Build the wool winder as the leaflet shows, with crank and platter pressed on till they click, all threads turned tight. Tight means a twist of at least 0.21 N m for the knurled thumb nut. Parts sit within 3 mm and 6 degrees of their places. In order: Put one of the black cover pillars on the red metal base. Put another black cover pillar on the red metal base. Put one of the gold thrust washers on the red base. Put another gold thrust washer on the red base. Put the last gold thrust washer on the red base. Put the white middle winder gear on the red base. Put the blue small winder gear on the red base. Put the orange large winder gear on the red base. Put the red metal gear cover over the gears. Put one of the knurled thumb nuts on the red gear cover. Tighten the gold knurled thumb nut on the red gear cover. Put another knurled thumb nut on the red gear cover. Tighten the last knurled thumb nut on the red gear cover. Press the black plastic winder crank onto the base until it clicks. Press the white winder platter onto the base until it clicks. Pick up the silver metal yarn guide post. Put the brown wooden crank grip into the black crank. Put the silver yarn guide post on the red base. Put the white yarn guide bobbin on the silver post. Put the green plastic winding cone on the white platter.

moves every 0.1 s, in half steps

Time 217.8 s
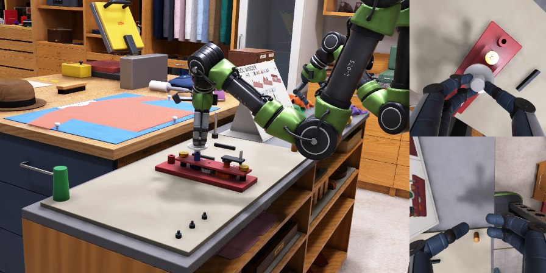C516 R600589663505600497588495453025t500478629i512521631m488521631e654582599 L499597566497600493498507600011t500517644i512484646m488494645e571579520

hold
hold
L507504500499500513500
L513508498498498526500
L519510500497498535500
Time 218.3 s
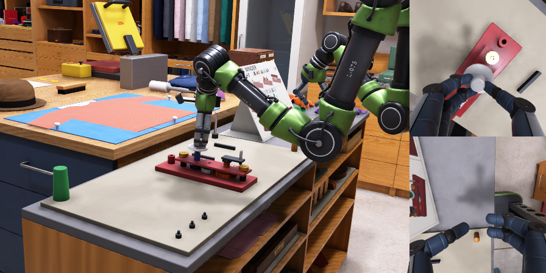C516 R600589663505600497588495453025t500478629i512521631m488521631e654582599 L499598566490599492496508600011t500517644i512484646m488494645e574580519

L521508498499500539500
L516508499500500529500
L508506497
L499504498500500507500
L494502499
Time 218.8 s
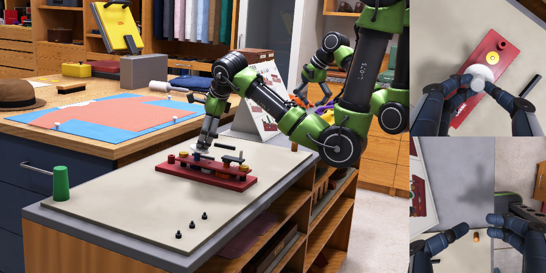C516 R600589663505600497588495453025t500478629i512521631m488521631e654582599 L501600566474596492495507600011t500517644i512484646m488494645e584581515

L493502500
L492500498501500497500i500515493
L492498498500500486500
L489498498501500473500
L489500498500500464500
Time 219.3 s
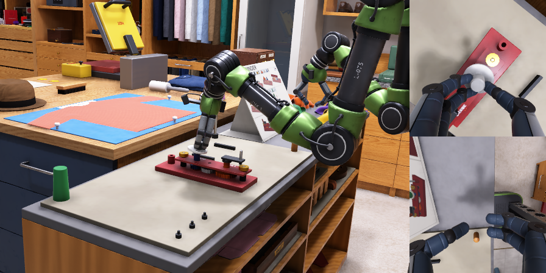C516 R600589663504600497588495453025t500478629i512521631m488521631e654582599 L499600566483598492496507600011t500517644i512484645m488494645e580581517

L492502498501500461500
L494500499500500471500
hold
hold
L503498498
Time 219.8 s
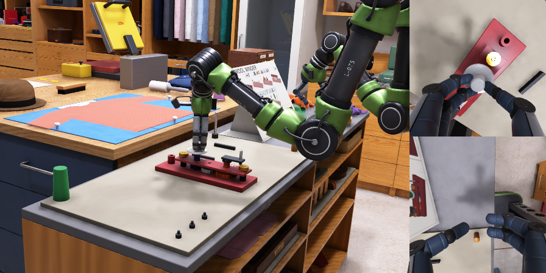C516 R600589663505600497588495453025t500478629i512521631m488521631e654582599 L498600566499600492497508600011t500517644i512484645m488494645e571579520

hold
hold
hold
L502506499
L502512499i500516493m500508497
L503516498
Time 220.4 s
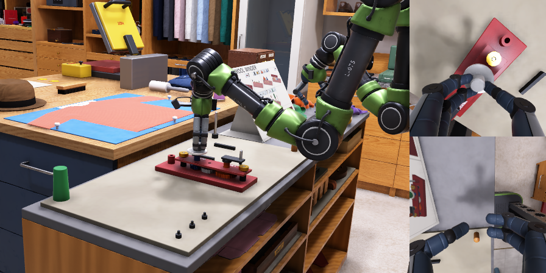C516 R600589663505600497588495453025t500478629i512521631m488521631e654582599 L498601566498600492497508600011t500517644i512484645m488494645e572579520

L503522498t500486495i500517493
L503526498t500484494i500519492m500511495
L501528497t500482492i500521491m500513494
Lt500479490i500517494m500515492
Li500518494
